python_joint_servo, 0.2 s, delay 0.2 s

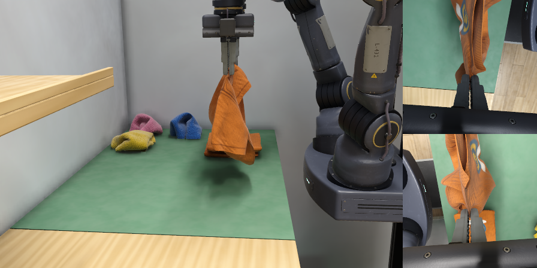R joints -44 32 6 65 -14 96 -40, 391 67 1093, 0 5 -100, 100 0 0, 3. L joints 25 5 40 83 -20 97 -77, 391 253 1093, 0 -5 -100, -100 0 0, 2. Torso joints 412. Base. Camera 333 1224 1192, 12 -96 -25, -99 -12 -2
right.servo_j([-0.768, 0.565, 0.110, 1.142, -0.250, 1.670, -0.699])
right.gripper.move(0.003)
left.servo_j([0.443, 0.090, 0.698, 1.447, -0.353, 1.696, -1.343])
left.gripper.move(0.002)
torso.move(0.412)
base.move(0.000, 0.000, 0.000)

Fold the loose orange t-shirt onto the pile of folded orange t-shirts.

right.servo_j([-0.770, 0.567, 0.108, 1.131, -0.249, 1.679, -0.699])
right.gripper.move(0.000)
left.servo_j([0.451, 0.091, 0.713, 1.437, -0.355, 1.707, -1.343])
torso.move(0.455)
